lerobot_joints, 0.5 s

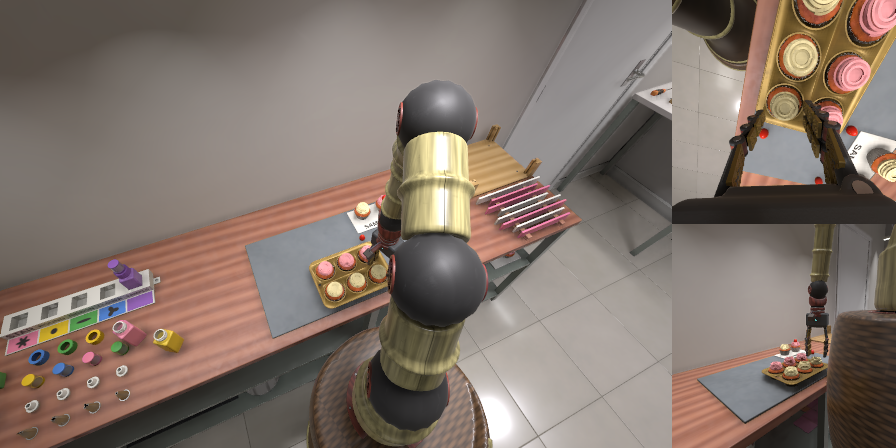R joints 44 22 38 107 1 12 41, 347 -300 101, 0 0 -100, 100 8 0, 62. Torso joints 422. Camera 36 141 1045, 47 -36 -81, -61 -79 0
{"j1.pos": 43.7, "j2.pos": 22.0, "j3.pos": 38.3, "j4.pos": 107.0, "j5.pos": 1.0, "j6.pos": 12.4, "j7.pos": 40.7, "grip.pos": 47, "t1.pos": 421.6}

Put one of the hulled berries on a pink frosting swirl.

{"j1.pos": 52.7, "j2.pos": 24.2, "j3.pos": 37.0, "j4.pos": 103.6, "j5.pos": 0.3, "j6.pos": 15.2, "j7.pos": 32.4, "grip.pos": 24, "t1.pos": 421.5}
